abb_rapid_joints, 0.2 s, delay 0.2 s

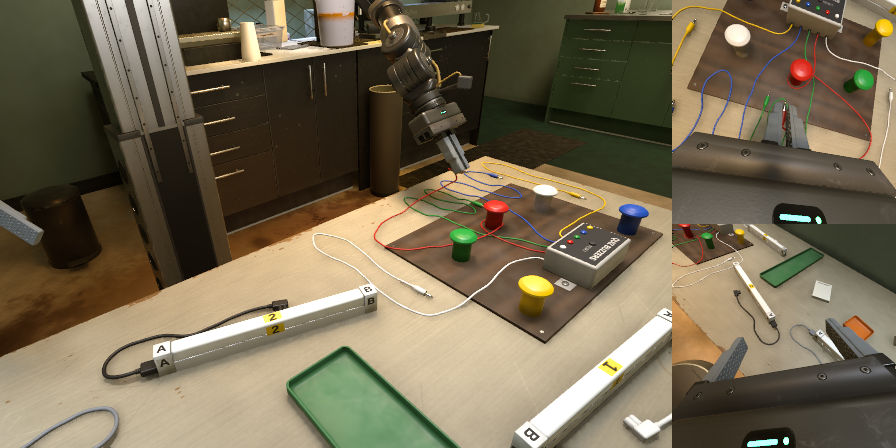R joints 42 68 -115 104 36 -6 -145, 423 -355 187, 71 47 -52, 68 -66 33, 110. L joints 15 44 -50 88 -6 -40 -112, 533 368 96, 63 2 -77, 4 -100 0, 7. Torso joints 945. Base. Camera 956 -296 407, -67 54 -50, 65 76 -4
T_ROB_R: MoveAbsJ [42.1,67.8,-115.5,104.4,35.8,-5.6,-144.6], vmax, fine, tool0;
T_ROB_R: g_MoveTo 110.0;
T_ROB_L: MoveAbsJ [15.4,44.3,-50.3,88.0,-6.5,-40.1,-111.5], vmax, fine, tool0;
T_ROB_L: g_MoveTo 7.2;
Set_torso [945.0];
Set_base [0.0,0.0,0.0];

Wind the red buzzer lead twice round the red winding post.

T_ROB_R: MoveAbsJ [42.1,67.8,-115.5,104.3,35.8,-5.5,-144.6], vmax, fine, tool0;
T_ROB_L: MoveAbsJ [25.1,36.4,-51.0,60.7,-7.6,-23.9,-115.2], vmax, fine, tool0;
T_ROB_L: g_MoveTo 0.0;
